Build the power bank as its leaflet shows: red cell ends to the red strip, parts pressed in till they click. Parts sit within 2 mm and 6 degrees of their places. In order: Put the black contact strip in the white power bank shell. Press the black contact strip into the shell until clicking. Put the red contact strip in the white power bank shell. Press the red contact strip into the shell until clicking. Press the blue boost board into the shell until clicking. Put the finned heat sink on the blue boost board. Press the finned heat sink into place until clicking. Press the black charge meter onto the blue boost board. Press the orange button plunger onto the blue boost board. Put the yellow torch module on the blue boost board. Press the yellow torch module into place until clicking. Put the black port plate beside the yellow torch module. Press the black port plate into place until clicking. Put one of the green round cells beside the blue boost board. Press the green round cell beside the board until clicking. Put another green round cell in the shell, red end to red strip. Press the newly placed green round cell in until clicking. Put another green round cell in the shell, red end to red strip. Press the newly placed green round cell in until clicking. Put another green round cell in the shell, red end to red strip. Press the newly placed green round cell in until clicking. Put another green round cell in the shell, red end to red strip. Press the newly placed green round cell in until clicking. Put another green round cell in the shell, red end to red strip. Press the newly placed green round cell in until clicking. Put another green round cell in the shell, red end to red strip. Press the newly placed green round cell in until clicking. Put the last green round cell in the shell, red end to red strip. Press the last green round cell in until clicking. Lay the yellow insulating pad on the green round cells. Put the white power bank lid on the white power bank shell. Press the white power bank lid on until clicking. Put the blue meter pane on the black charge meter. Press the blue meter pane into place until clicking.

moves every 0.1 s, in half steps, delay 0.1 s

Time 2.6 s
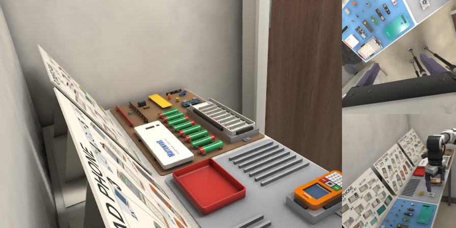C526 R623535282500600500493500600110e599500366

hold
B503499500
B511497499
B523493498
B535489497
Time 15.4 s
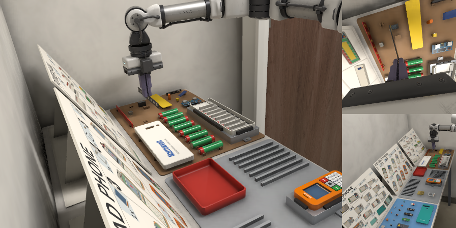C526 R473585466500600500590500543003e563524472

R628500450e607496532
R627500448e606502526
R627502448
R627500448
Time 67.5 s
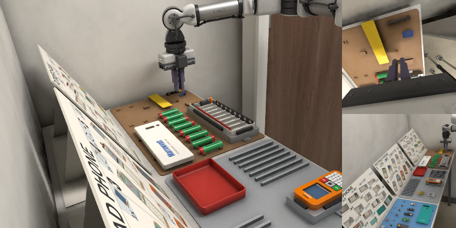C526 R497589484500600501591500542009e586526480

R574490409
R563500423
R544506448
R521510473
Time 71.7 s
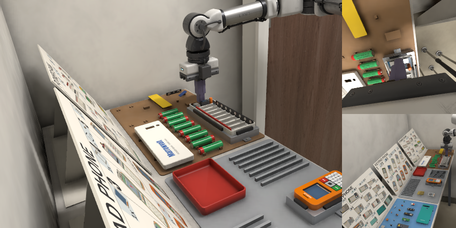C526 R512594466500600500591500542000e600527481

R488458523503500501540
R478468546505502504540
R463486575508502505540
R452496599510504506528
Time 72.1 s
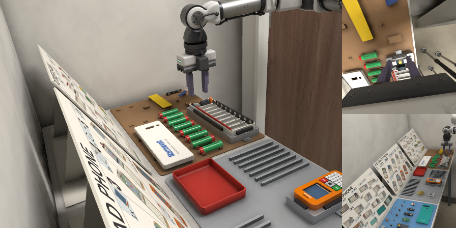C526 R510587470499600502591500542046e600523481

R446500613512504505500
R445500614513504506500
R446500613513504506500
R449502607511504507500
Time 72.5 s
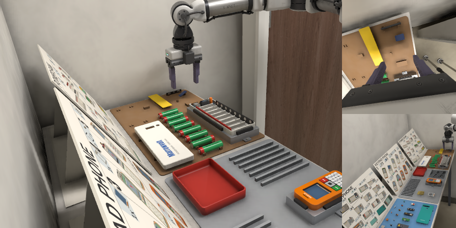C526 R500587491496600509592500540074e592523480

R459512587510504506500
R471520561
R483524534505502501500
R492520514504500502500
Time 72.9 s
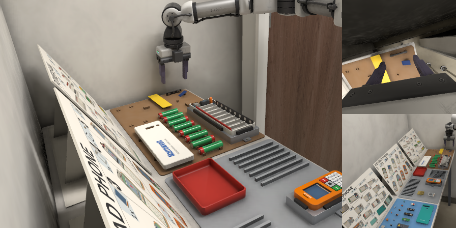C526 R492589508493599515593501537074e583525479

hold
hold
hold
hold
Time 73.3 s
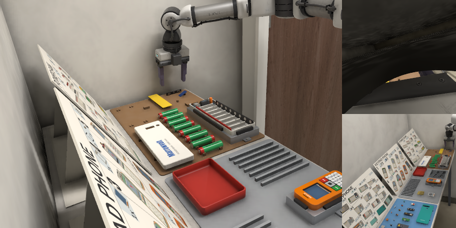C526 R491591510492598516593501537074e583527479

hold
R502508499499498498500
R501518497496494498500
R500534496495492496500
R499542498495492496500
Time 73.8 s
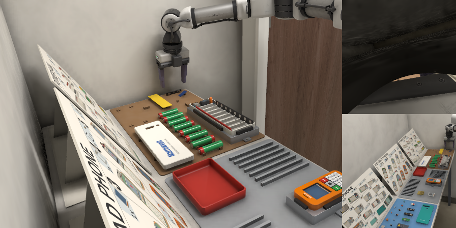C526 R491593510493599514592501540074e582528479

R501538497
R500526500
hold
R500504500500500500460
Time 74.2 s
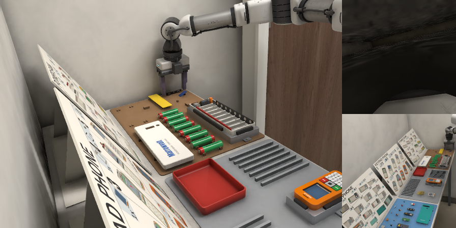C526 R491600510494599513591500542074e581531479

R499500498500500500460
R500500500500500500460
R500500500
hold
R500500500500500500460
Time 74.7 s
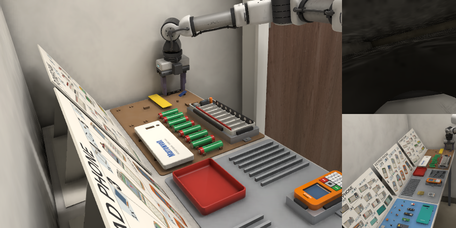C526 R491600510494599513591500542062e581531479

R500500500500500500490
R500500500500500500490
R500500500500500500490
R500494500
R500482500
R502458496
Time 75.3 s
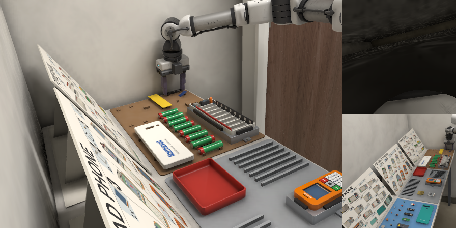C526 R491600510494599513591500542061e581531479

R506440487
R516438465e526470505
R529450439e542478508
R543470412
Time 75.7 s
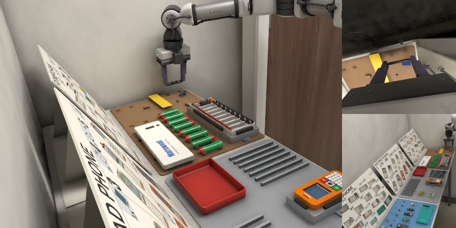C526 R493589505494599513591500542061e583526479

R553486394
R559498384
R557500385
R552502392
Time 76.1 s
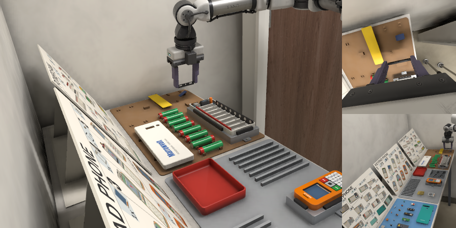C526 R503586484494599514591500542061e596522481

R544502406
R529506436
R516508465
R508512486499500498500
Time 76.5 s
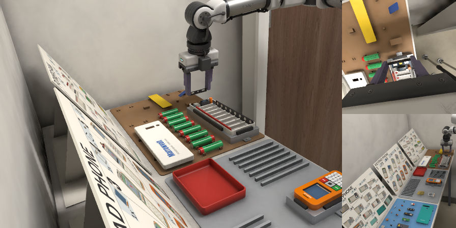C526 R511586468494599513591500542061e602521481

R501510495
R499506498
hold
hold
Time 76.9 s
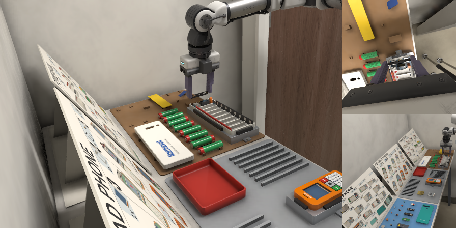C526 R511588467494599513591500542061e602521481

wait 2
R500504500
R501510502
R501520502
R500526500
R500522500
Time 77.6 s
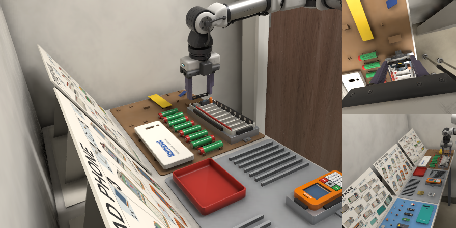C526 R511590467494599513591500542061e602522481

R500514500500500500510
R500506500500500500506
hold
hold
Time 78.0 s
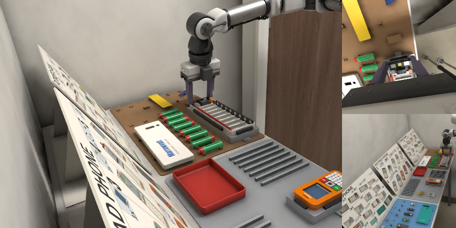C526 R511593467494599513591500542062e602524481

R498500501497500499500
R497498507485500495500
R496496509475500489500
R498496508480500491500
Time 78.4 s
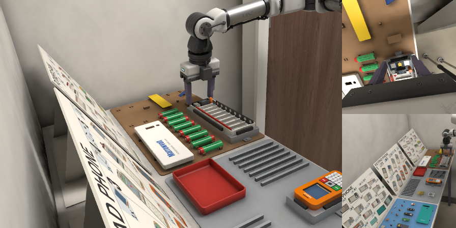C526 R511593467496599509591500542067e601524481

hold
hold
R500500500500500500469
hold
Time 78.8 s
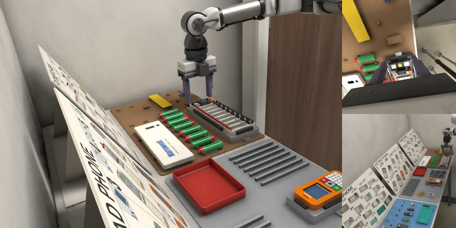C526 R511593468500600501591500542067e600526481

hold
hold
hold
hold
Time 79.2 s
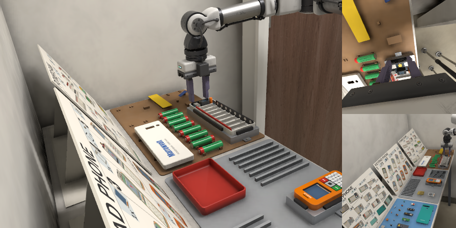C526 R511593468500600501591500543036e600526481

hold
R500504500
R500508500
R499512498
R500514500
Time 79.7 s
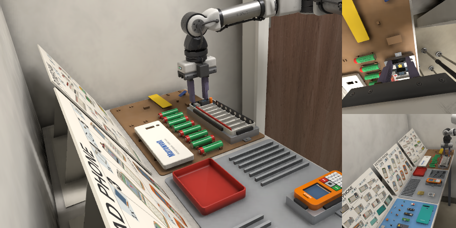C526 R511593468500600501591500542036e600526481

R500522500
R500528500
R500526500499500498500
hold
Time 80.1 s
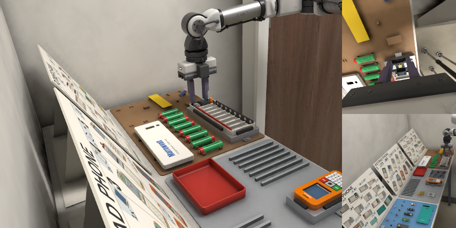C526 R511594468499600501591500542036e600526481

hold
R500518500
R500508500500500500540
R497486499500500500540
R491464496500500500540
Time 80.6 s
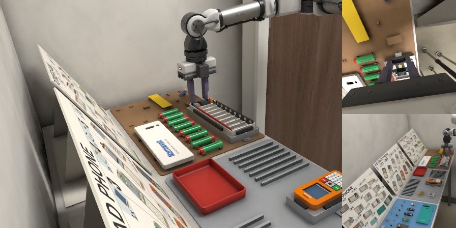C526 R511594468500600500590500543036e599526481

R467458492500500500540
R441472486500500500540
R412490480500500500530e411504490
R400498476
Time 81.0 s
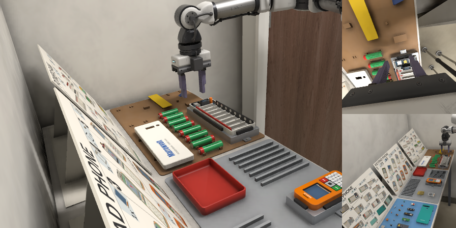C526 R505587467500600500591500543061e594523480

R410510477
R433520484
R463524492
R485520498
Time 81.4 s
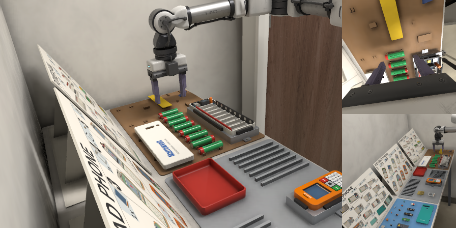C526 R487589463501600500591499542077e576525477

R497512499
hold
hold
hold
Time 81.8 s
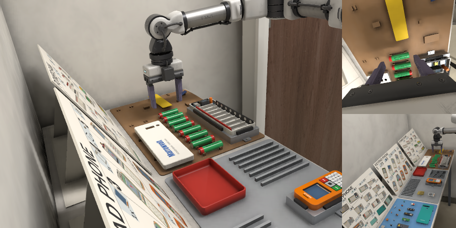C526 R485592462500600500591500543077e574527477

hold
R500504500
R500510500
R499524498500498500500
R500532496
R501530497
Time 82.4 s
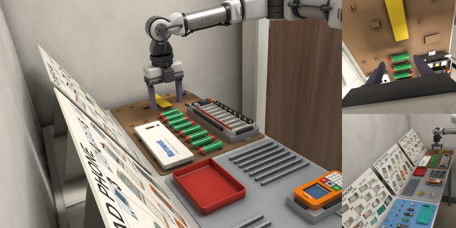C526 R485594462500600500590500543077e574528477

R500520500
R500510500
R500504500
hold
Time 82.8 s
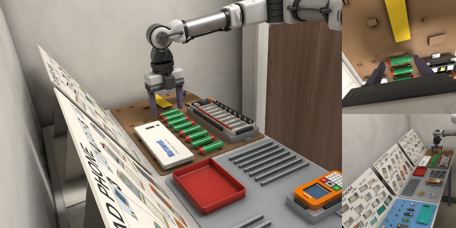C526 R485598462500600500590500543077e574530476

R500500500500500500460
R500500500500500500460
R500500500500500500460
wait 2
R500500500500500500460
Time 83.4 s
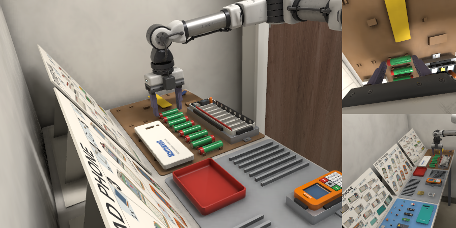C526 R485598462500600500590500543065e574530477

R500498500500500500490
R500492500500500500490
R500482500500500500490
R502462499
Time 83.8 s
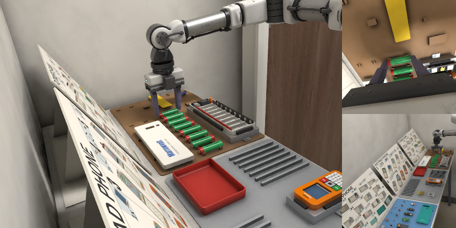C526 R485598462500600500590500543064e574530477

R511444498
R534438494
R561446489
R591468485
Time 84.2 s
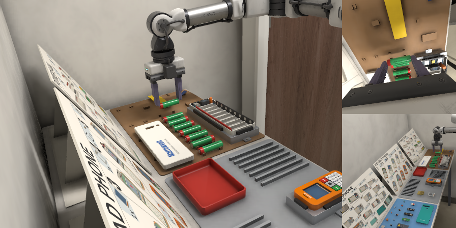C526 R488588461500600500590500543064e577524477

R610486481
R607498481500502500500
R592500483e585500506
R563504488e555510502
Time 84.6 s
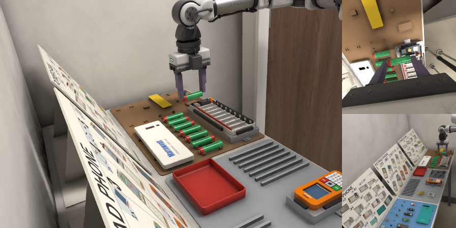C526 R508584458499600501590500543064e595521481

R535508493e531508500
R512510497499500498500
R504512500
hold
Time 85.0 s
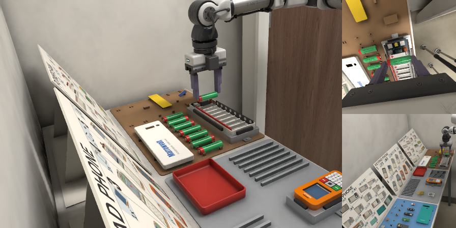C526 R516585456500600501590500543064e603522481

hold
hold
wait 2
R500506500501500495500
R502512499504500491500
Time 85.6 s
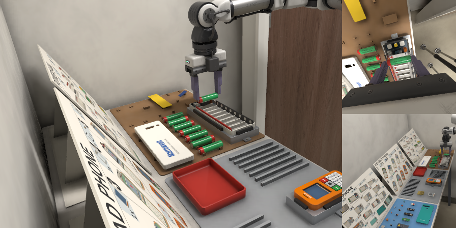C526 R516586456500600501590500543064e603522481

R502516499506500490500
R500514500503500493500
R497508499
R495504499
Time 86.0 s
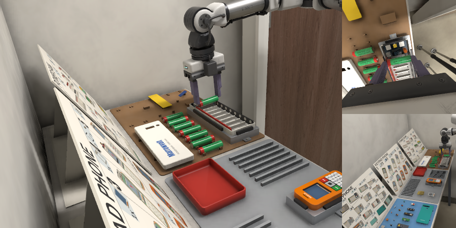C526 R516589456506600503590493542064e599522481

R496506498
R499510498499500503500
R500514500496500509500
R500514500495500512500
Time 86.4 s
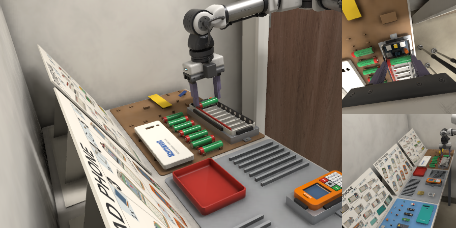C526 R516590456505600503590494542064e599522481

R500510500496500509500
R502508499498500504510
R500504500498500501506
hold
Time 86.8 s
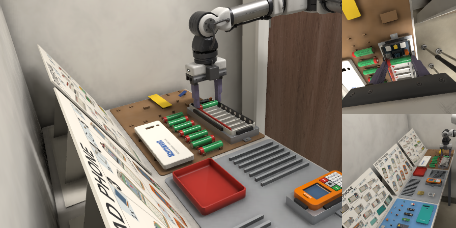C526 R516592456500600500591500543064e603525481

hold
hold
hold
hold
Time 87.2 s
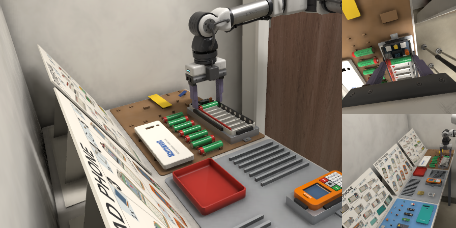C526 R516592456500600500590500543074e603525481

R500494500
R500490500500500500482
R500490500
hold
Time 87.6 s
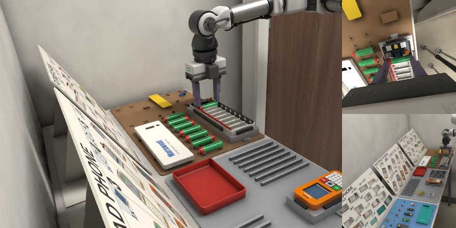C526 R516591456500600500590500543052e603525481

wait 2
R500504500
R500508500
R500514500
R500516500
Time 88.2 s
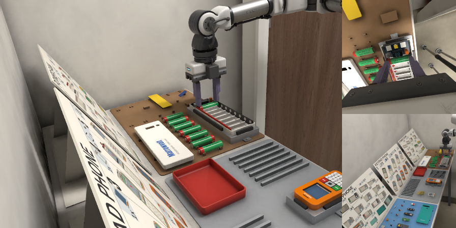C526 R516591456500600500590500543052e603525481

R500522500
R500530500
hold
hold
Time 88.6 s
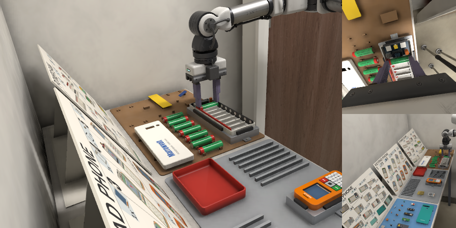C526 R516592456500600501590500543052e602525481

hold
R500522500
R500512500499500498520
R496492500
R486474499
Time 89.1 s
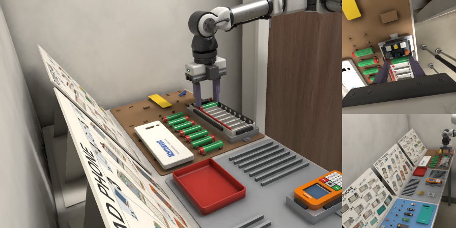C526 R516592456501600501590499543054e602525481

R459468497
R431478494
R404492492
R393500492
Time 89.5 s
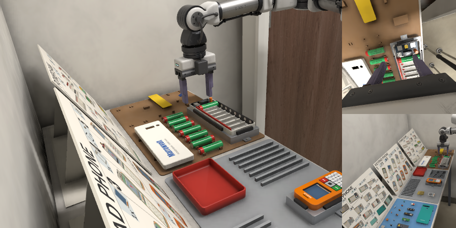C526 R507587455501600500590499543072e595523481

R407510492
R432520496501500502500
R464524498
R486520499
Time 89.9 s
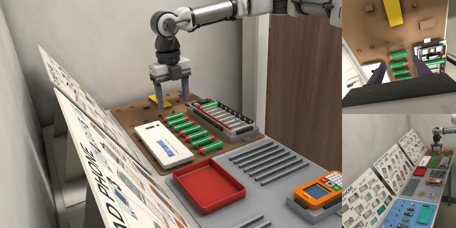C526 R490590454501600500590499543072e577524477

hold
hold
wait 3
R498504501
R498510501
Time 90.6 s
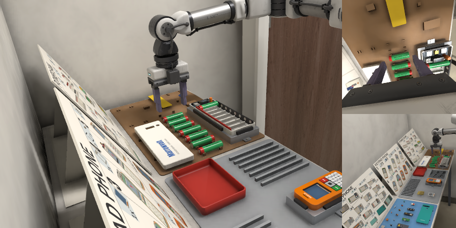C526 R489591454500600500590500543072e576525477

R500524500
R499534498
R501532497
R500520500
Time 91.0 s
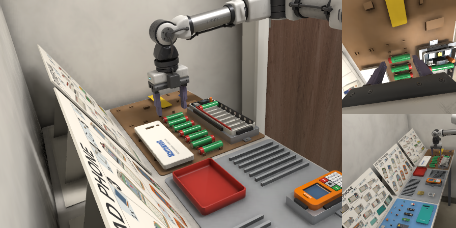C526 R489595454500600500590500543072e575527477

R500510500
hold
hold
R500500500500500500460
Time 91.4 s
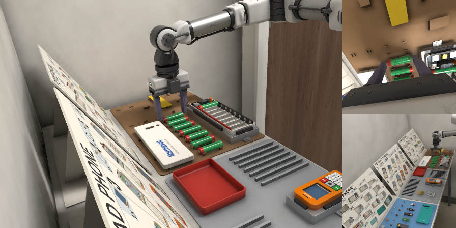C526 R489598454500600500590500543072e575529477

R500498500500500500460
R500498500500500500460
hold
R500502500500500500490
R500500500500500500490
